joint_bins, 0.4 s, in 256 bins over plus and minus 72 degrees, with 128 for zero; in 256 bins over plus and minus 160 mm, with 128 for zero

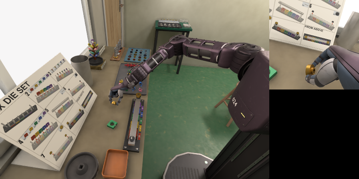R joints 81 48 -104 95 42 -38 97, 594 -149 47, 13 42 -90, 97 -25 2, 13, tips 12 22 104, 12 57 106, 6 38 53, -9 36 48, -18 35 43. Torso joints 602. Camera 444 370 568, 7 -77 -63, -99 -12 3

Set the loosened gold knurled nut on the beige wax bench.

100 135 149 115 113 165 147 0 128 130 127 128 125 127 128 128 127 128 128 127 128 128 128 128
